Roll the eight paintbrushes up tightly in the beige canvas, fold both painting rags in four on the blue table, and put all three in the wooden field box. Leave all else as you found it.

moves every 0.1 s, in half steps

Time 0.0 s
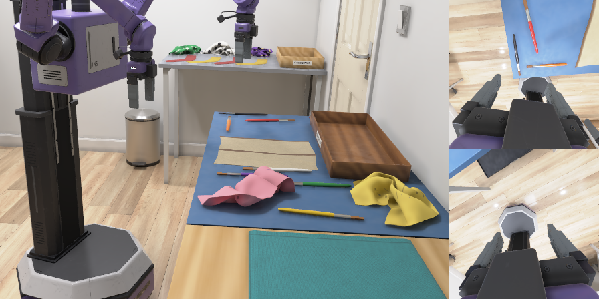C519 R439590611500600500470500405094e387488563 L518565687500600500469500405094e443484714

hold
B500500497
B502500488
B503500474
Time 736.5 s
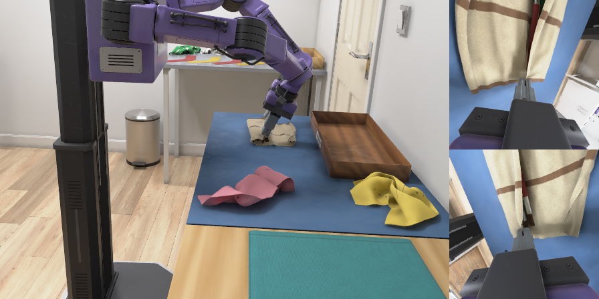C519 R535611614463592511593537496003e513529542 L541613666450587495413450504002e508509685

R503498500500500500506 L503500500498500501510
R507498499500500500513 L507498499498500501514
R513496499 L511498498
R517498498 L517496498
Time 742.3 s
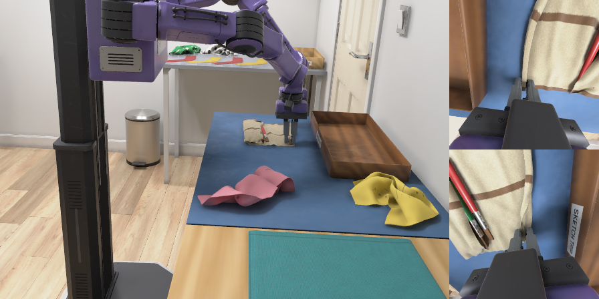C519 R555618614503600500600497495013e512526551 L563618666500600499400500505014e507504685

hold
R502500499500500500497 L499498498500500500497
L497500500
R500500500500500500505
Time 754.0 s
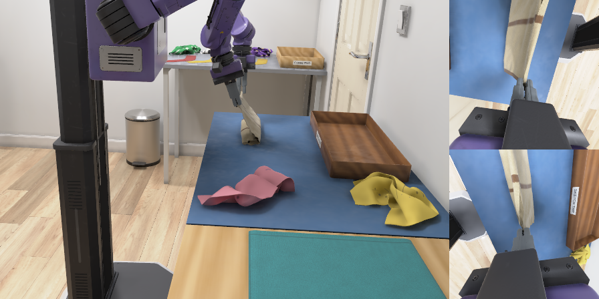C519 R512589615535594499594465496003e504486550 L517592668503598480400504505008e470474708

R479520500 L482518500
R482522500 L484518500
R486518502 L487516501
R490514501 L493512501
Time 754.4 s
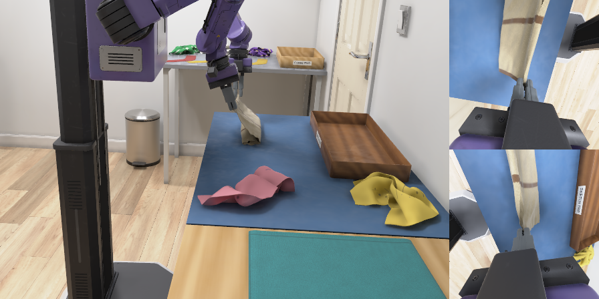C519 R509592615535594498594465496003e504487553 L514595668503598480400504505008e471474707

L496508501
hold
hold
hold
R497502500 L497502500
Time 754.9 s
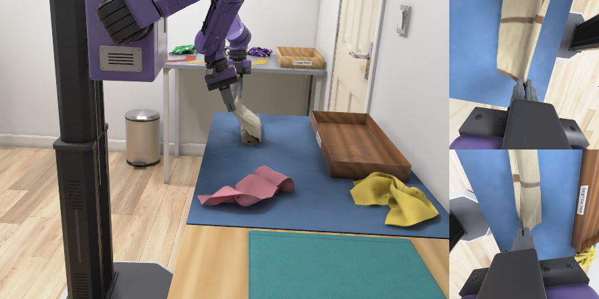C519 R508593615535594499594465496003e504487554 L514596669503598480400504505008e471474707

R494506500 L494504500
R490514501 L490510501
R487520501 L487516501
R484524500 L486522502
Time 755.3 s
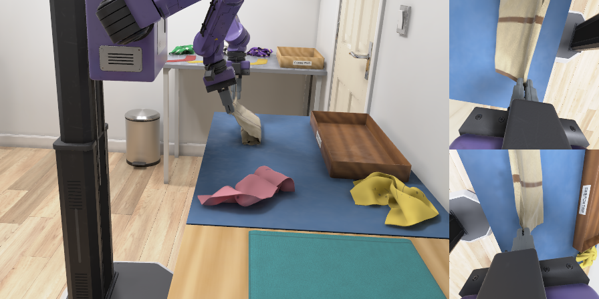C519 R507595615535594499594465496003e504488555 L513597669503598480400504505008e472474707

R482528500e505518514 L486526502
R483530502 L486528502500500503500
R484532500 L487530501
R487532501 L489530499
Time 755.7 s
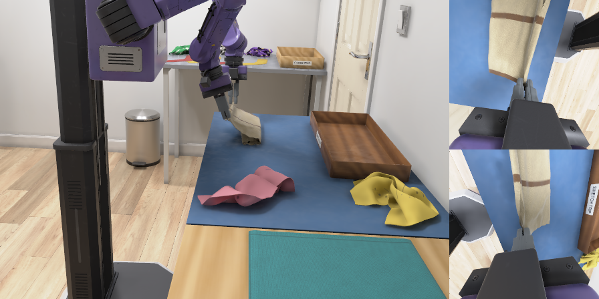C519 R505599615535594498594465496003e505491558 L510601669502598480400503505008e476476706

R487534501 L489530499
R489534499e508528512 L492530499501500502500
R492534499e511536504 L493530501e524520497
R494534500e514540498 L497530500e523522499
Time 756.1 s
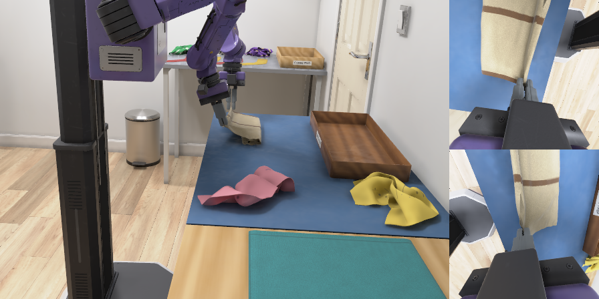C519 R503606616535594498594465496003e505495560 L509607669501598481400502505008e481478704

R497534500e514542498 L497530500498500501500e521522497
R497534500e513542497 L500530500e526518490
R497534500e513542497 L500530500e528518489
R500534500e512542495 L502528499501500502500e525520492
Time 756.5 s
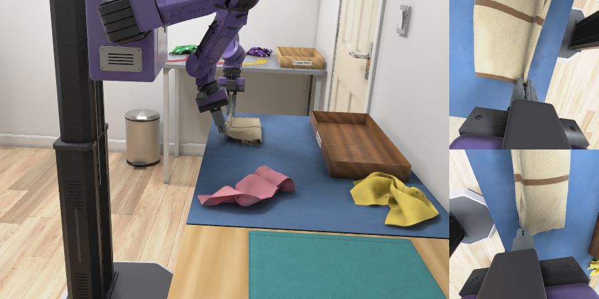C519 R502612616535594499594465496003e508503560 L508613669500598480400501505008e485482703

R502530499e510540494 L503524500e520520496
R504524499 L503518500501500502500e513516499
R502516499 L503512500e508512501
Le504506499
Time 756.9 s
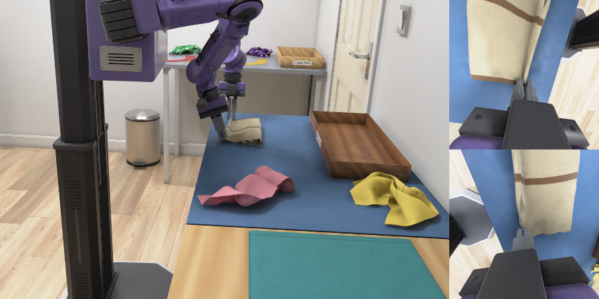C519 R503616616535594499594465496003e509508560 L509616669500598481400500505008e487485703

hold
R500500500
hold
hold
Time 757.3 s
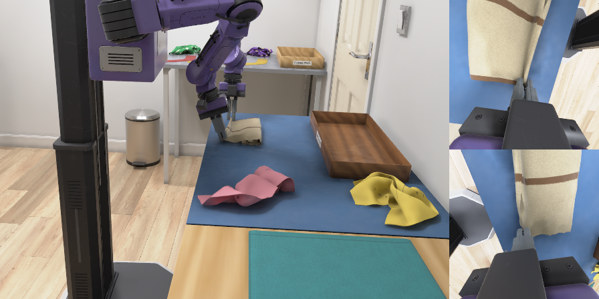C519 R503616616535594499594465496003e509509560 L509616669500598481400501505008e487485703

R499500498500500506510 L498502501498500501504
R497502500501500510512 L497504500500500503512
R493502501500500516500 L492504499500500506500
R490502501502500517500 L487504501501500507500
